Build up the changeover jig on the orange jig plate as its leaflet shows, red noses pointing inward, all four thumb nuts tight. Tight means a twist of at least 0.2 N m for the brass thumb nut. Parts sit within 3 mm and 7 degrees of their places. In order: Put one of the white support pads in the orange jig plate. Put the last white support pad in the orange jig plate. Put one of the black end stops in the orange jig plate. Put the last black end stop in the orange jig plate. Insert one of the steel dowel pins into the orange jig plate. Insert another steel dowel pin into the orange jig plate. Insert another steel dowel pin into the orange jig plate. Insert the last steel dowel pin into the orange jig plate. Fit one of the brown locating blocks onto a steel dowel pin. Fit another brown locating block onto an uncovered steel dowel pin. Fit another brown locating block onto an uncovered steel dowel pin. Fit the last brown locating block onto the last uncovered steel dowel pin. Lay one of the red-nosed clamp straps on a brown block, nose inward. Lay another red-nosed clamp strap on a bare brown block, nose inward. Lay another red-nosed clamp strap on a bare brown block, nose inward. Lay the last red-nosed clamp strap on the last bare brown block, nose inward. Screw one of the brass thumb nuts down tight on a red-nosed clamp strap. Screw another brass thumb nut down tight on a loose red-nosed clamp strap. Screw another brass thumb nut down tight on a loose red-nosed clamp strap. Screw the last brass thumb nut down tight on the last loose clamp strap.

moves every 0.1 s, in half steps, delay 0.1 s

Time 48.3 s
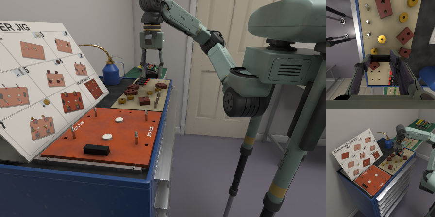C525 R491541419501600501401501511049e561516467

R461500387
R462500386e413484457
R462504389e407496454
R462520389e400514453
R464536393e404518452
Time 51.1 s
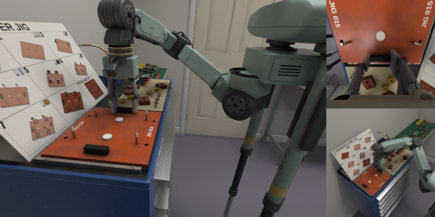C525 R473555368500600500401500511049e516517445

hold
hold
hold
hold
R500494500
R500486500
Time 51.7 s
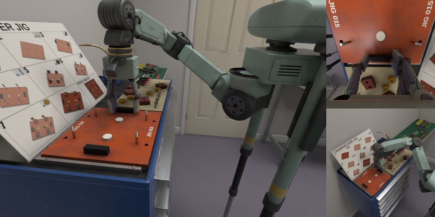C525 R473555368500600500401500511058e516517445

R500474500
R501464501500498500460
R506460508500490500460
R512460519500480500460
R522468538500464500500
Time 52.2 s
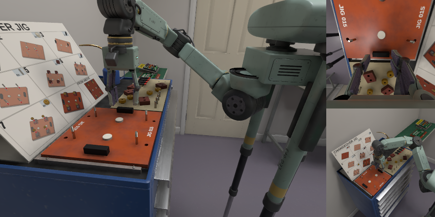C525 R474548369500600500400500508051e517515444

R533482559500448500500
R546492581500432500500e547530561
R556498596500418500500e585510570
R562500601501412499500e610496569
R561502600501414499500e618494557
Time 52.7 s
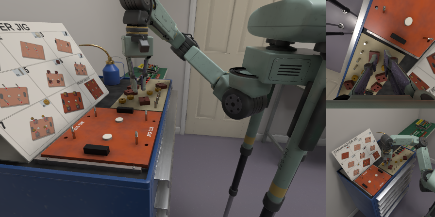C525 R484543387499600499410499456017e529519456

R553508588501424499500e600506547
R542514570501436499500e581512535
R527514545501454499500e561500519
R516510525501472499500e543490506
R506506511501486499500e523490502
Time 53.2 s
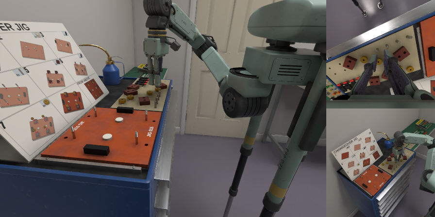C525 R497545407500600500455499411017e555520468

Re508496500
hold
hold
hold
hold
